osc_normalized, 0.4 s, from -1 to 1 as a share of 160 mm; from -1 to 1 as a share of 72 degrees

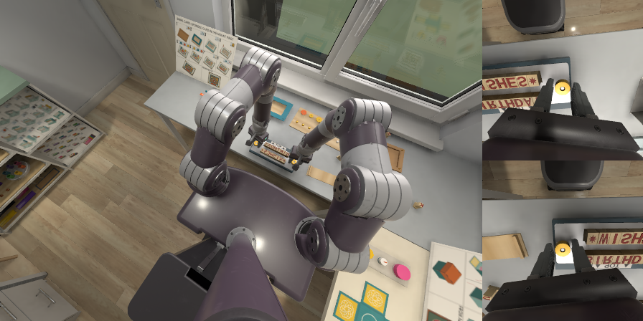R 390 -63 31, 0 0 -100, -18 98 0, 36. L 388 161 32, -1 0 -100, 26 96 0, 36. Base. Camera -9 28 820, 31 18 -93, 50 -87 0

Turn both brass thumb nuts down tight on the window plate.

[-0.001, 0.001, 0.005, -0.006, -0.003, 0.710, 0.24, -0.001, -0.002, 0.000, 0.009, 0.003, 0.714, 0.24, 0.000, 0.000, 0.000]
